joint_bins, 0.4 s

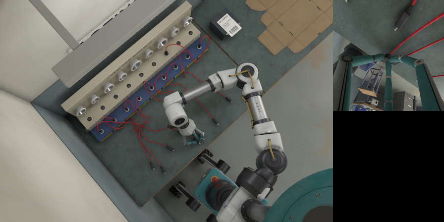R joints 88 44 -88 109 -75 101 -27, 347 -127 26, -48 -4 -88, 8 -100 0, 4, tips 0 -17 197, 2 3 198, -4 2 199. Torso joints 231. Base. Camera 381 68 1525, 12 -13 -98, -76 -64 0

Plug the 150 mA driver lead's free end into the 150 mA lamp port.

157 108 141 112 107 127 111 73 128 117 136 139 134 141 117 134 141 128 128 128 128
